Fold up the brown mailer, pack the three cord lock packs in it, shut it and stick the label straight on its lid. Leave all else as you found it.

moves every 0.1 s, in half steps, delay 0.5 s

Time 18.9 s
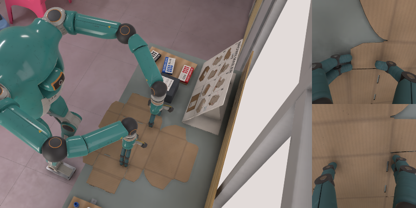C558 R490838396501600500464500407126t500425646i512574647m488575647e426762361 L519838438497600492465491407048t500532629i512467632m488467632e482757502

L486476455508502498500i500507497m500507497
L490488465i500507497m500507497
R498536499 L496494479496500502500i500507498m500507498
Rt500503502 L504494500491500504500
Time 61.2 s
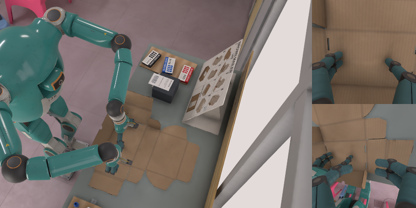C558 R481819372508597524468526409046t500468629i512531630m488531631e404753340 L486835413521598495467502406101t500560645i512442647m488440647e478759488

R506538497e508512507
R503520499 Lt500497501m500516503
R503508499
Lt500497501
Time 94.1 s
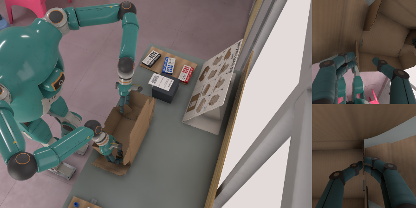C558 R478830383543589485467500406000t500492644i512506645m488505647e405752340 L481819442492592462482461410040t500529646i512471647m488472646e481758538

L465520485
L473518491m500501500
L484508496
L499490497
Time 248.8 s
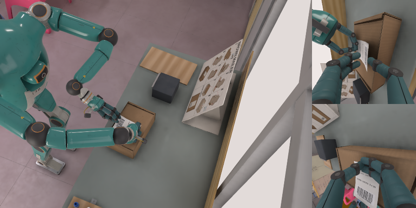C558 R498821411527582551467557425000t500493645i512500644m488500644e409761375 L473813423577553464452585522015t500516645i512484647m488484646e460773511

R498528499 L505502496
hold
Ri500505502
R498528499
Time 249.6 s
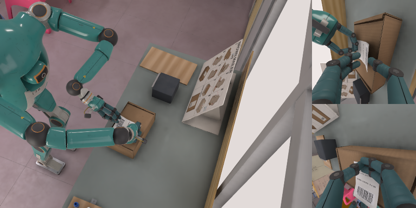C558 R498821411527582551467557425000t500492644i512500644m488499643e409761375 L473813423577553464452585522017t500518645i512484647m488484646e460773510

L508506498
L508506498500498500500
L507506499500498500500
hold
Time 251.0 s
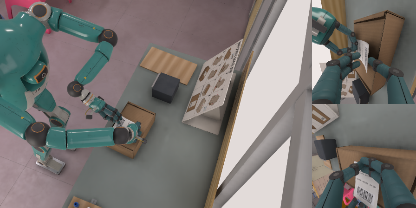C558 R498821411527582550467557425000t500492644i512500644m488499643e409761375 L474814422578553465452585521017t500517645i512484647m488484646e460774510

Lt500496500m500505500
Lt500496500i500503500
Rm500510503 Lt500495500i500501500m500501500
Lt500497499i500503499m500503499
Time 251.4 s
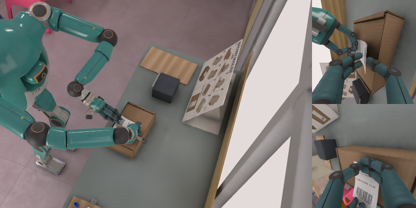C558 R498821411527582550467557425000t500492644i512500644m488499643e409761375 L474814422578553465452585521005t500512645i512490647m488490647e460774510

Lt500495497i500506497m500505497
Lt500493496i500508496m500508496
hold
Lt500491496
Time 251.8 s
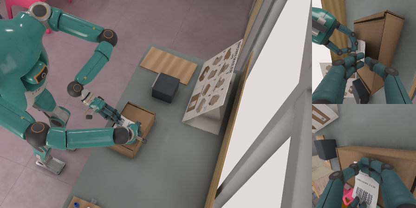C558 R498821411527582550467557425000t500491644i512500644m488499643e409761375 L474814422578553465452585521000t500509646i512493647m488494647e460774510

Li500507497
hold
hold
R498522499
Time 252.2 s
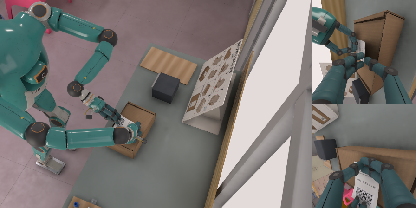C558 R498821411527582550467557425000t500491644i512500644m488499642e409761374 L474814422578553465452585521000t500509645i512494647m488494646e460774510

R498512499
R496500495500500500500t500501499
R491486488
R471482465
R456482447503498499500t500503499i500499499m500501500
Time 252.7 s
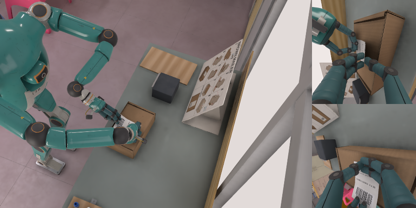C558 R498821411527582550467557425000t500491644i512500644m488499642e409761374 L474814422578553465452585521000t500508645i512494646m488495646e460774510

R456494445t500509497i500494498m500494498
R465506457t500498502i500501501m500500501e469494466
R478512474501500503500t500497502m500501502
R488510489t500497502m500500502
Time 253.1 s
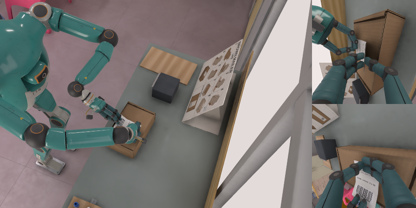C558 R496819409527582550467556424000t500492644i512504646m488507645e406758370 L475814422577553465452585521000t500508645i512495646m488495646e460774510

R496512495t500498500i500500499m500501500
Rt500504498i500495498m500497498
Rt500510495i500492496m500493496
Rt500511495i500491497m500493497
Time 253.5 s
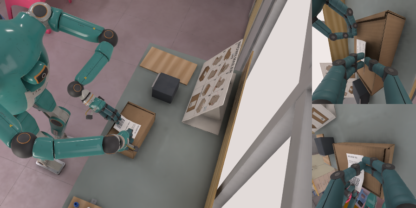C558 R488818399527582551468557425000t500494644i512504646m488506645e399757361 L475814422578553465452585521000t500508645i512495646m488495646e460774510

Rt500506497i500495498m500497498
R500506500t500498501i500500501m500502501
R500508500i500501500
R500510500
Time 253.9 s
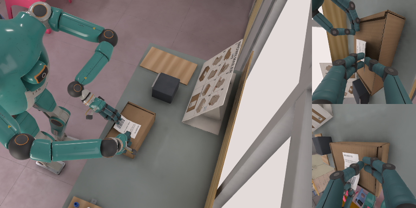C558 R487819398526582551467557425000t500493644i512503645m488506645e398757361 L475814422577553465452585521000t500508645i512495646m488495646e460774510

R500510500
Ri500499500
hold
Rt500501500
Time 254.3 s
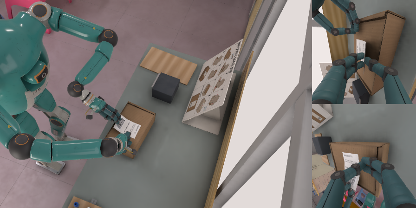C558 R487819398526582551467557425000t500494644i512503646m488505645e398758361 L475814422577553465452585521000t500508645i512495646m488495646e460774510

hold
hold
R499508502 L502498501
R499510502 L503496499
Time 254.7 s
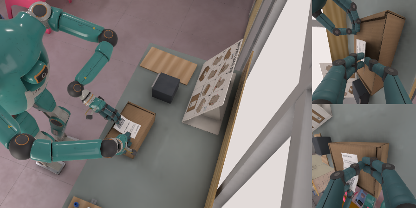C558 R487820398526582551467557425000t500493644i512503646m488504645e398758361 L475814422577553465452585521000t500508645i512495646m488495646e460774510

L505492499
L505490499
L505490499
R500510500 L505490499
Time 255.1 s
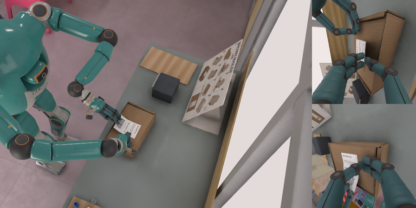C558 R487820398526582551467557425000t500493645i512503646m488504645e399758361 L475814422577553465452585521000t500508645i512495646m488495646e460774510

L505490496
L505490496
L506492497
L509494496
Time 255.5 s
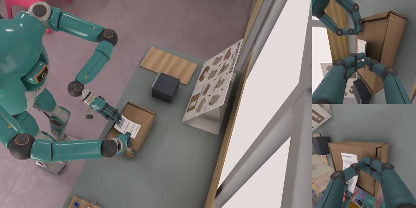C558 R487820398526582551467557425000t500493645i512503646m488503644e399758361 L475812422578553465452585521000t500508645i512495646m488495646e460773510

R498510499 L509494496
Rt500502499 L507494495
L506494497
L504496498
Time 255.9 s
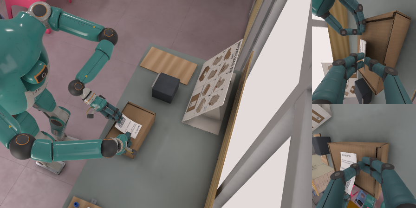C558 R487820398526582551467557425000t500493645i512503646m488502644e399758361 L476810422577553465452585521000t500508645i512495646m488495646e460771510

hold
hold
Ri500499500
hold
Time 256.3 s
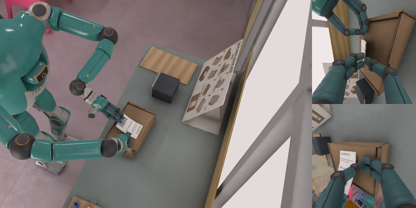C558 R487820398526582551467557425000t500493645i512503646m488502644e399758361 L478809421577553465452585521000t500508645i512495646m488495646e460771510

hold
Rt500502500 L498500499
hold
hold
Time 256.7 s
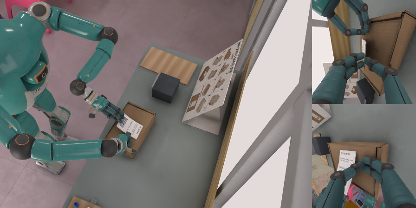C558 R487820398526582551467557425000t500493644i512503646m488502644e399758361 L478808421577553465452585521000t500508645i512495646m488495646e460771510

Rm500503501
L500500500
hold
L502504501
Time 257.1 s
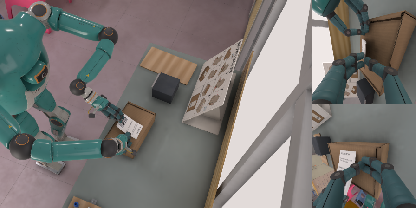C558 R487820398526582551467557425000t500493645i512502646m488502644e399758361 L478808421577553465452585521000t500508645i512495646m488495646e460771510

L501508498
L501514498e501500498
L498516499
L500514500500502500500
L499514497
L501516498500502500500
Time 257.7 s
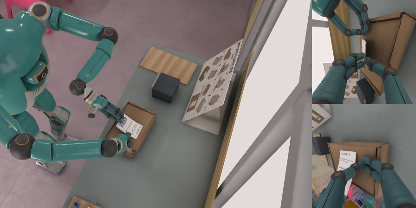C558 R487820398526582551467557425000t500493645i512502646m488502644e399758361 L478809421577553465452585521000t500508645i512495646m488495646e460771510

L498514499
L500510500
L500508500
hold
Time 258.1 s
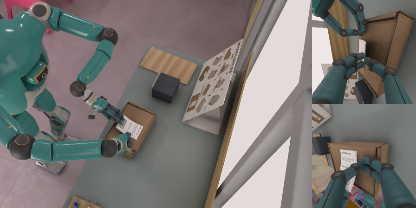C558 R487820398526582551467557425000t500493645i512502646m488502644e399758361 L478812421577553465452585522000t500508645i512495646m488495646e460772510

L501502498
hold
hold
R500502500 L501500498500504500500
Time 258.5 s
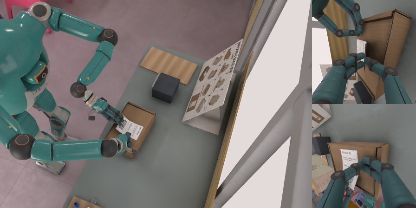C558 R487820398526582551467557425000t500493645i512502646m488502644e399759361 L478814420577553464452585522000t500508645i512495646m488495646e460773510

R501494505
R514488524 L504500498500504500500
R525482544t500502499 L502500497500506500500
R532486557
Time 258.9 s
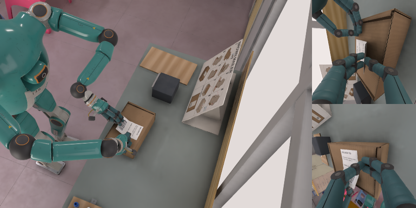C558 R487820398526582551467557425000t500493645i512502646m488502644e399759361 L478814420577553464452585522000t500508645i512495646m488495646e460774510

R533492556500502500500
R522500538 L502502501
R513504517
hold
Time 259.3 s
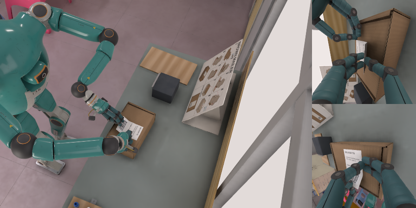C558 R490818403526582551467557425000t500494645i512503646m488505645e401758364 L478814420576553461453585524000t500508645i512494647m488495646e460773511

R501502503
hold
Li500508497m500506499
hold
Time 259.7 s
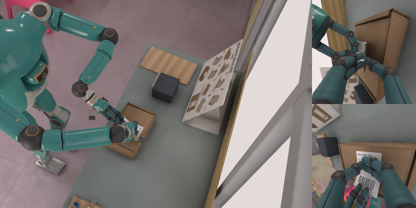C558 R495817411526582551466557425000t500494645i512503646m488505645e406758370 L478814420575553461453585524000t500508645i512494647m488495646e460773512

hold
R503506499
R505518499500498500500
R505524499
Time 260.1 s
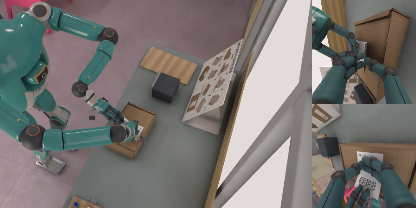C558 R495817411526582551466557425000t500494645i512503646m488505645e406758370 L478814420575553461453585524000t500508645i512494647m488495646e460773512

R504520498
R499518497m500501501
R499522497
R499526497
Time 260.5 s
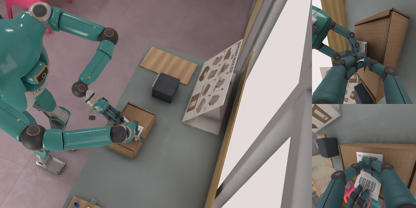C558 R495819411526582551467557425000t500494645i512503646m488505645e407759371 L478814420575553461453585524000t500508645i512494647m488495647e460773512

R500528500
R500528500
hold
hold
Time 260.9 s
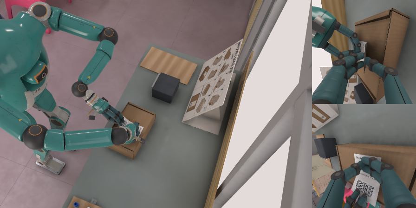C558 R496821411526582551467557425000t500493645i512500645m488502644e407761372 L478814420575553461453585524000t500508645i512495647m488495647e460773512

hold
Lt500494497i500506497m500504497
R500530500t500503499i500504501 Lt500498499i500502499m500502499
Lt500501500i500499500m500499500
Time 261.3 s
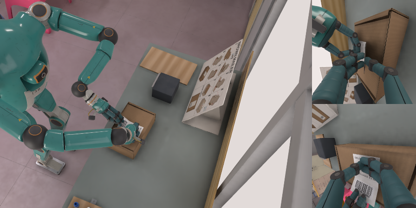C558 R495821411526582551467557425000t500492645i512499645m488500643e407761372 L478814420575553461453585524000t500508645i512495647m488495647e460773512

Lt500502500i500498500m500498500
Lt500503500i500496500m500496500
R501530503 Lt500505500i500495500m500495500
Lt500510500i500491500m500490500
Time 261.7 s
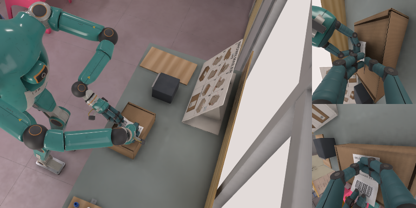C558 R495821410526582551467557425000t500492645i512498644m488499643e407761372 L478814420575553461453585524000t500508645i512494647m488495647e460773512

Lt500510500i500493500
Ri500505502 Lt500509500
Rt500503499 Lm500498500
hold
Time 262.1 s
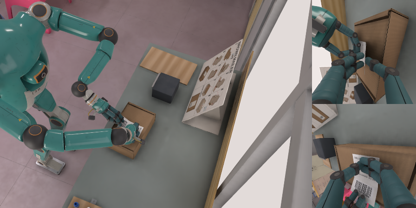C558 R495821410526582551467557425000t500491646i512498644m488499643e407761372 L478814420575553461453585524003t500511645i512491647m488492647e460773512

L503500499
Lt500499500
Rt500502498 L504498498t500498500
Ri500506501
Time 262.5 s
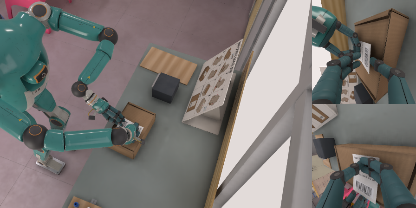C558 R495821410526582550467557425000t500491646i512498644m488499643e407761372 L478814420575553461453585524021t500522645i512484647m488484647e460773512

L503500499t500498500
R501532503i500506502 L501502503t500498500
L498502503t500498500
L498502503t500498500
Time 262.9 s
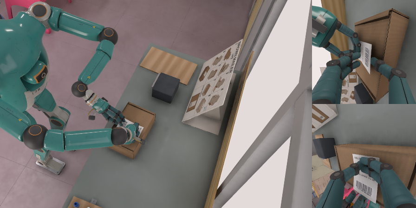C558 R496821410526582550467557425000t500491645i512498644m488499643e407761372 L478814420575553461453585524021t500522645i512484647m488484647e460773512

Lt500498500
L499500502
Lt500498499
Rm500507503
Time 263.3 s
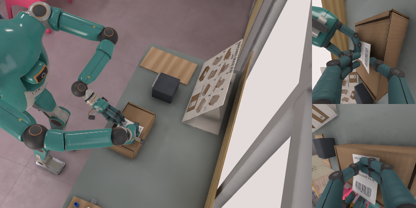C558 R496821410526582550467557425000t500491645i512498644m488498643e407761372 L478814420575553461453585524020t500520646i512484647m488484647e460773512

hold
L499502502
L499502502
L502502501t500499500
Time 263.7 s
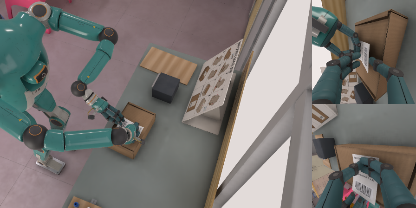C558 R496821410526582550467557424000t500491645i512498644m488498643e407761372 L477814420576553461453585524018t500519646i512484647m488484647e460773512

L502502501
Rt500502499 L499502502
L499502502
hold
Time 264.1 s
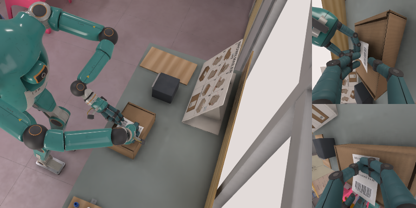C558 R496821410526582550467557424000t500491645i512498644m488498643e407761372 L476814421575553461453585524017t500518645i512484647m488484647e460773512

Ri500507502 L502504501
hold
hold
hold
